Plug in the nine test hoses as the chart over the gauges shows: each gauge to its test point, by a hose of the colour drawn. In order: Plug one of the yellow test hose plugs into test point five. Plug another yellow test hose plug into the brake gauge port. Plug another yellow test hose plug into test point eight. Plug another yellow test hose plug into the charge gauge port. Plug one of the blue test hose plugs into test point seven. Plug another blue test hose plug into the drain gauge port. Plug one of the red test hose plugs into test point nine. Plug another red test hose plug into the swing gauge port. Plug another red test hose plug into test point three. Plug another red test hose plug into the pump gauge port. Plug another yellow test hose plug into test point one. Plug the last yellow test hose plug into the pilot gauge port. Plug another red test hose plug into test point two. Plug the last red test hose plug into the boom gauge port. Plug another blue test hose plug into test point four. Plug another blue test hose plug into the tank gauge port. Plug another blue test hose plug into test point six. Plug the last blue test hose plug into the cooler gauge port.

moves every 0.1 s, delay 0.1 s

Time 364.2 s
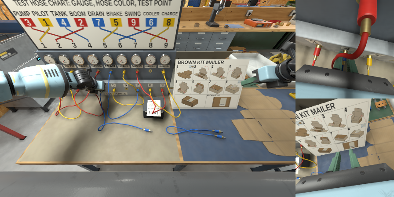C547 R608569342500582557600500499027e641534242 L423613383500582558600500499014e385536292 E500547

hold
hold
L500498500
L500492497
L501483492
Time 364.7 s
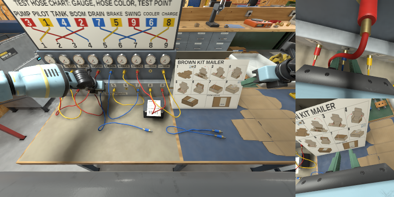C547 R608569342500582557600500499027e641535242 L423613383500582557600500499027e385536292 E500547

L501472486
L500465481
L500459478e484477482
L500458477e485477481
L500459477e486481481
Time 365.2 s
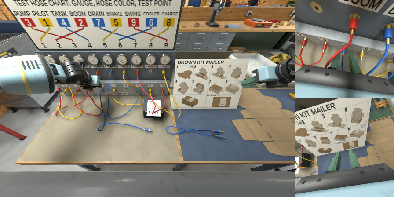C547 R608569342500582557600500499027e641535242 L423597374501582557600500499027e378528285 E500547

L499462479e488484482
L499471484e492488487
L500481490e495491491
L500492495
hold
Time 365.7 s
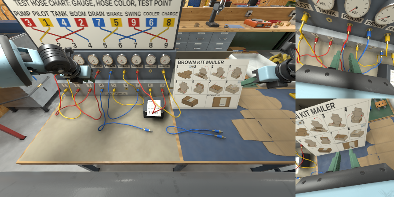C547 R608569342500582557600500499027e641535242 L423580365501582557600500499027e372520277 E500547

hold
hold
L495493497
L488485492
L477477486
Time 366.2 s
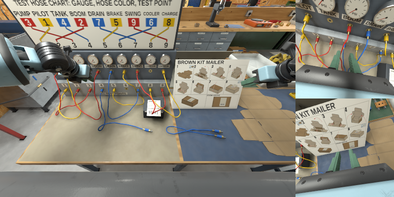C547 R608569342500582557600500499027e641534242 L422578364501582557600500499027e371519276 E500547

L467474481
L458477476
L454484472500500500500
L454494473
L459503476
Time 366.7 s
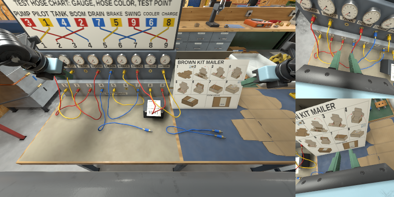C547 R608569342500582557600500499027e641535242 L403566353501582557600500499027e359523258 E500547

L470508482
L481509489
L491506495
hold
hold
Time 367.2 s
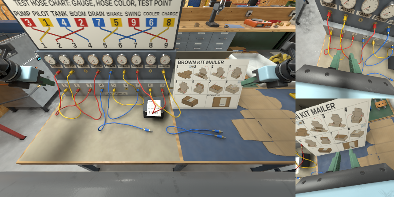C547 R608569342500582557600500499027e641535242 L388569344501582557600500499027e353531245 E500547

hold
B500502500
B500505500
B501509500
B501512500
B501516500
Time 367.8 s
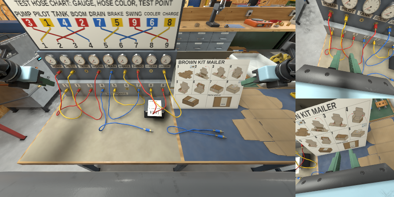C547 R608569342500582557600500499027e641535242 L388569344500582557600500499027e353531245 E500547

B501519500
B502522499
B502525499
B502528500
B502530500
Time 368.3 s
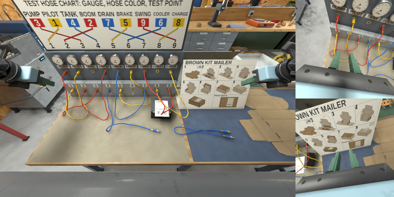C547 R608569342500582557600500499027e641534242 L388569344500582557600500499027e353531245 E500547

B503532499
B503534499
B503536500
B503537500
B503537499
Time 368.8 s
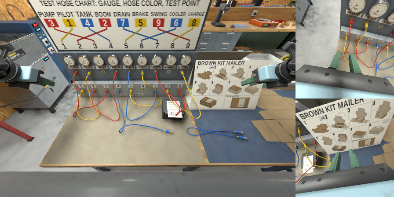C547 R608569342500582557600500499027e641534242 L388569344500582557600500499027e353531245 E500547

B502538499
B502538500
B503538500
B503538499
B503538499
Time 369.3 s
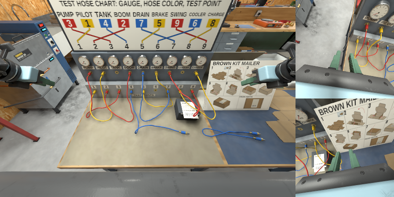C547 R608569342500582557600500499027e641535242 L388569344501582557600500499027e353531245 E500547

B503536500
B503535500
B502533499
B502531499
B502528500
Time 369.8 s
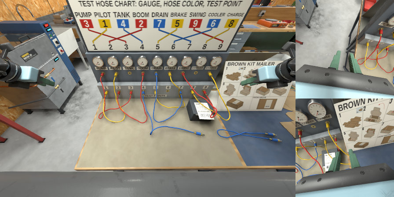C547 R608569342500582557600500499027e641534242 L388569344501582557600500499027e353531245 E500547

B502526500
B502523500
B502520499
B501517500
B501513500
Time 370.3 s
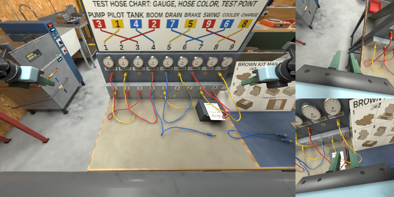C547 R608569342501582557600500499027e641534242 L388569344501582557600500499027e353531245 E500547

B501510500
L501500500 B501506500
B500503500
hold
hold
